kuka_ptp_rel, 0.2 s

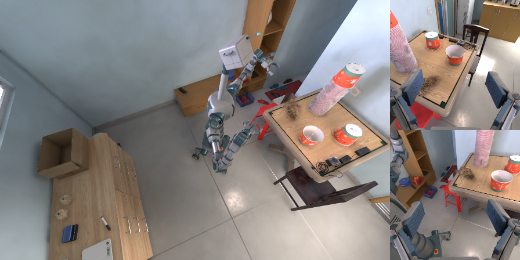R joints 74 55 -7 117 -55 83 1, 348 -197 1328, 22 91 -34, 97 -25 -5, 96. L joints 45 82 33 125 -82 92 25, 338 393 1348, 91 -23 -35, -25 -97 -2, 96. Torso joints 325. Base. Camera 324 -909 2314, -29 42 -86, 88 48 -6

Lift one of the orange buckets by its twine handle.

R: PTP_REL {A1 -0.18, A2 0.16, A3 0.29, A4 0.07, A5 0.19, A6 0.02, A7 -0.04}
L: PTP_REL {A1 0.10, A2 0.22, A3 0.01, A4 0.13, A5 0.17, A6 -0.08, A7 0.19}
SET_base({forward 27.0, left 17.4, turn_left 3.12})
